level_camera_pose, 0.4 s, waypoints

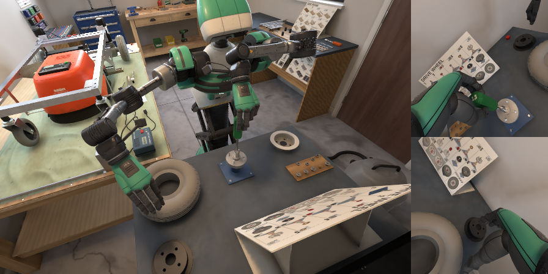R -203 499 301, 0 100 0, 73 0 -68, 96, tips 15 -10 124, 21 99 126, 4 104 126, -12 104 122, -28 102 103. L 85 429 510, -1 100 0, -17 -1 99, 24, tips 15 -26 124, 24 -66 125, 6 -64 125, -10 -40 61, -21 -39 55. Base. Camera 690, -5 69 73, 100 7 0
R449625325500600500573500432096t500500500i500500500m500500500r500500500l500500500 L521607377499600500483499599024t500500500i500500500m500500500r500500500l500500500 B500500500

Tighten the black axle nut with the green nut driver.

Rt500499500i500504498 L521607377499600500560501580008t502486496i499507498m500506498r500499496l500499497
